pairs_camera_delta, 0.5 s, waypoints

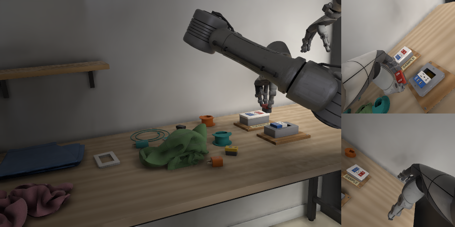R 634 -282 1216, 8 96 25, -36 -21 91, 104, tips 9 -10 133, 25 112 135, 7 113 135, -11 113 131. L 395 -38 1135, 7 97 25, 13 24 -96, 39, tips 14 -24 134, 25 -79 135, 7 -80 135, -11 -47 60. Base. Camera 427, -7 -96 -25

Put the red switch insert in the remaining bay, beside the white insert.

R: position x=+1 y=+0 z=+0 rotation rx=+0.0 ry=+0.0 rz=+0.1 | L: position x=+88 y=+28 z=+20 rotation rx=-0.5 ry=-9.8 rz=-2.4 grip=-15 thumb thumb_x=-2 thumb_y=-18 thumb_z=-4 index index_x=-1 index_y=+9 index_z=-1 middle middle_x=-1 middle_y=+8 middle_z=-2 ring ring_x=+0 ring_y=+1 ring_z=+0 | base forward=+0 left=+0 turn_left=+0.0
